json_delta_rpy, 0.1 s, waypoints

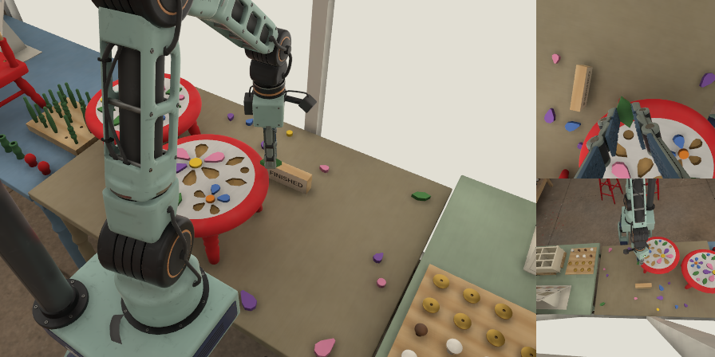R 423 34 222, 1 -1 -100, -87 -48 0, 22. Base. Camera -190 -356 917, 58 37 -73, 54 -84 -1

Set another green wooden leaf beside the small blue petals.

{"arm": {"position": {"x": -37.4, "y": 32.4, "z": -3.0}, "rotation": {"roll": 0.5, "pitch": 0.5, "yaw": -2.5}, "grip": 0.00}, "base": {"forward": 0.0, "left": -0.1, "turn_left": 0.0}}
